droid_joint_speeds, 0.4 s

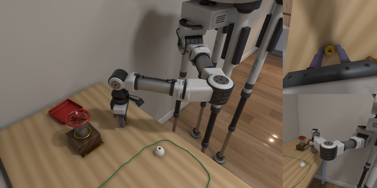R joints -72 87 89 115 -88 -92 -8, 674 110 876, 0 0 -100, 57 82 0, 42. Torso joints 628. Base. Camera 876 679 1502, -36 -69 -62, -88 47 -2

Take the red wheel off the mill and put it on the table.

[0.00, 0.02, -0.03, 0.01, -0.01, -0.01, 0.04, 0.56, 0.000, 0.000, 0.000, 0.000]
